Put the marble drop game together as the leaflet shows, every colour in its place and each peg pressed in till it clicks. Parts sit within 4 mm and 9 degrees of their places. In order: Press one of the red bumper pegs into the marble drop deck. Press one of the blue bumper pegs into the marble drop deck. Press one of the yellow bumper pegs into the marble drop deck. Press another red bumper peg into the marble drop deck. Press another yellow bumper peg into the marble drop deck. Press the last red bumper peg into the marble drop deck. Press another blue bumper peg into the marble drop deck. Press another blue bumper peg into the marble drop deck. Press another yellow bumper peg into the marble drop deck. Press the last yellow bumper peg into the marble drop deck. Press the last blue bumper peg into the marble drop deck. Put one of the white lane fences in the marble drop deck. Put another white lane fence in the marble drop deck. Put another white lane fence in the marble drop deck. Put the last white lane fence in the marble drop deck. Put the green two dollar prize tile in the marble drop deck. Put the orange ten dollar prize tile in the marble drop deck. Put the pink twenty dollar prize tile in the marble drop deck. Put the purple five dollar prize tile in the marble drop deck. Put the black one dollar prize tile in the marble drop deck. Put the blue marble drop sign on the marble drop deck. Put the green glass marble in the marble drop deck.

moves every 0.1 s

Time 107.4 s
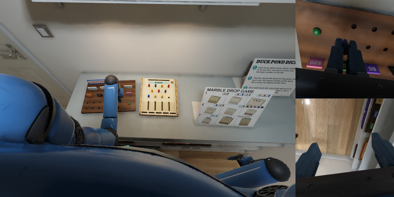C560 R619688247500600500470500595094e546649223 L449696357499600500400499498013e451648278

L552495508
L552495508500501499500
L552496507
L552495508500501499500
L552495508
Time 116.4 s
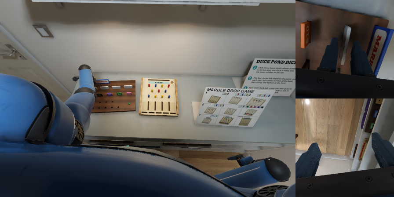C560 R620688247500600500470500595094e546649223 L383706393479597507495491599026e425620320

L500507499
hold
hold
L501499500501499500474
hold
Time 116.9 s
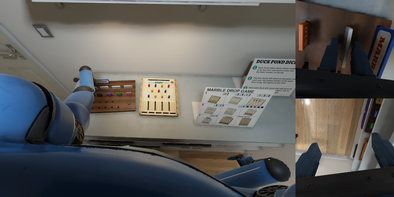C560 R620688247500600500470500595094e546649223 L383708393479597508494491599026e425620321

L500500500500500500500
hold
hold
hold
L500498500
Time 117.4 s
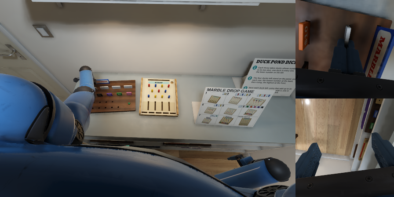C560 R620688247500600500470500595094e546649223 L383708393479597508494491599005e425620321

L500487500
L503476499500501500500
L513470496500505500500
L523469491499509500500
L525479491499512500500
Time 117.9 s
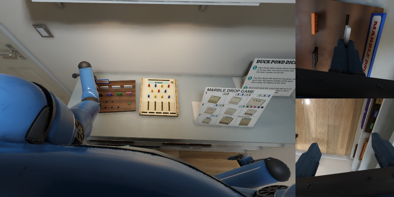C560 R620688247500600500470500595094e546650223 L390694391479597510504491600005e430629312

L523491492499515500500
L528498491498517500500
L537499489498518500500
L545499485499517500500
L550498483499516500500
